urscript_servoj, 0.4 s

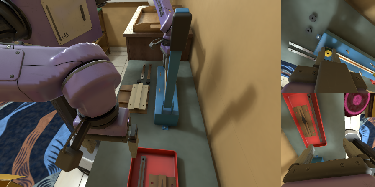R joints 125 64 48 107 -51 -91 -43, 482 -327 196, 0 0 -100, -96 -29 0, 94. L joints 106 52 54 111 -67 -77 113, 461 225 98, 0 0 -100, 59 -81 0, 24. Torso joints 772. Base. Camera 624 -451 524, -32 67 -67, 91 40 -4
servoj([2.1885, 1.1176, 0.8314, 1.8706, -0.8956, -1.5967, -0.7591]) # right
rq_move(0) # right
servoj([1.8531, 0.9035, 0.9476, 1.9361, -1.1674, -1.3432, 1.9797]) # left
rq_move(190) # left
set_torso([0.772])
set_base([0.000, 0.000, 0.0000])

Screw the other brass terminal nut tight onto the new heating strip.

servoj([2.1936, 1.1204, 0.8317, 1.8734, -0.8928, -1.6024, -0.7565]) # right
servoj([1.7831, 0.9405, 1.0398, 1.9452, -1.1833, -1.4086, 1.0205]) # left
rq_move(204) # left
set_torso([0.771])
set_base([0.000, 0.000, -0.0003])
